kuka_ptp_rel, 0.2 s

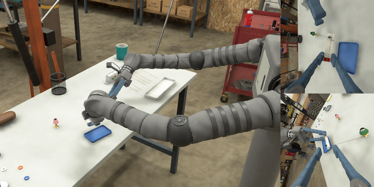R joints 64 16 -54 51 -92 67 -37, 739 15 97, 23 85 -47, 58 -51 -63, 42. L joints 74 27 -75 52 -97 60 -133, 785 139 63, 40 -54 -74, -60 45 -66, 24. Camera 327 1130 829, 20 -84 -50, -97 -25 3

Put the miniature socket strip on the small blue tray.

R: PTP_REL {A1 -0.64, A2 3.72, A3 0.16, A4 5.50, A5 -0.14, A6 0.33, A7 2.61}
L: PTP_REL {A1 4.64, A2 -2.03, A3 -6.44, A4 -1.06, A5 -5.23, A6 6.70, A7 4.59}
L: GRIP(0.0)
